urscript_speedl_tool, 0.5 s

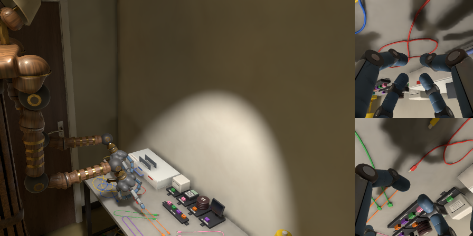R -200 1191 1575, 33 90 27, 76 -42 49, 25, tips 0 -22 163, 140 0 163, 0 22 163, -140 0 163. L -271 1198 1826, 53 84 -13, -41 39 83, 36, tips 0 28 179, 28 0 179, 0 -28 179, -28 0 179. Base. Camera 1277, 2 38 92, 100 -6 0

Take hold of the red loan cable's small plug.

speedl(in_tool([0.009, -0.006, 0.013, 0.00, -0.06, -0.06]), a=5) # right
rq_move(223) # right
set_thumb([0.000, 0.000, 0.000]) # right
set_index([0.003, 0.000, -0.001]) # right
set_middle([0.000, 0.000, 0.000]) # right
set_ring([-0.003, 0.000, -0.001]) # right
speedl(in_tool([-0.012, -0.028, 0.058, 0.00, 0.04, 0.05]), a=5) # left
rq_move(207) # left
set_thumb([0.000, 0.000, 0.000]) # left
set_index([0.000, 0.000, 0.000]) # left
set_middle([0.000, 0.000, 0.000]) # left
set_ring([0.000, 0.000, 0.000]) # left
set_base([0.000, 0.000, 0.000])
